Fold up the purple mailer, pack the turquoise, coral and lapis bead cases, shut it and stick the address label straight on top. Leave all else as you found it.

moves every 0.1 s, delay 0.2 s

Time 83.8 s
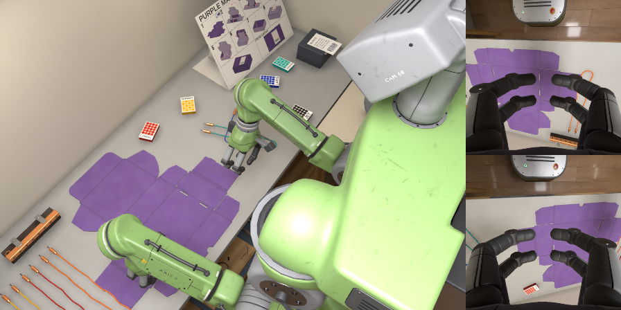C554 R501768431489598483445480419020t518482631i518518631m482518631r482482631e572724400 L451769357512598518445522419020t518518630i518482630m482482630r482518630e515721318

hold
hold
hold
hold
hold
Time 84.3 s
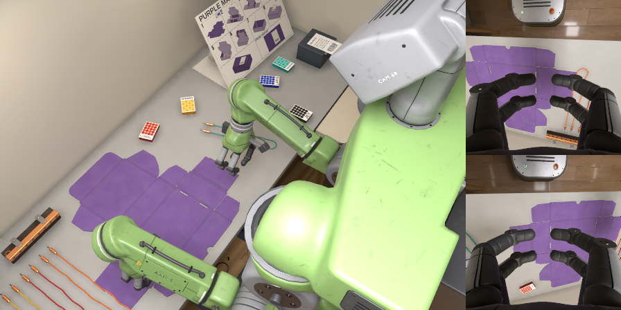C554 R502768431488598483446479419020t518482631i518518631m482518631r482482631e571724400 L452768357511598517445520419020t518518630i518482630m482482630r482518630e514721317

hold
hold
hold
hold
hold
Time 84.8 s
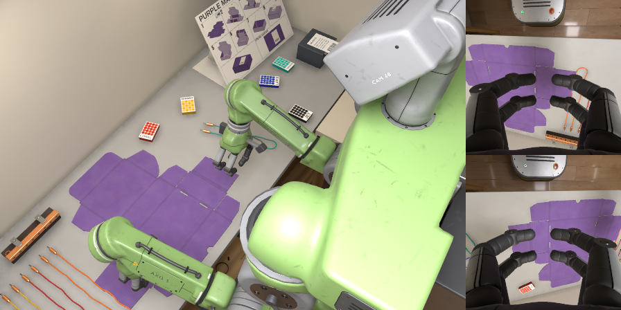C554 R500768431489598483445479419020t518482631i518518631m482518631r482482631e570724400 L450768356512598517445521419020t518518630i518482630m482482630r482518630e513721317

R500504500e499504501 L500504500e499504500
R499511500e499511501 L500511500e499511500
R500519499e500519500 L500519500e500519500
R501525499e501524500 L501525499e500524500
R502528499e501526500 L501528499e500526500
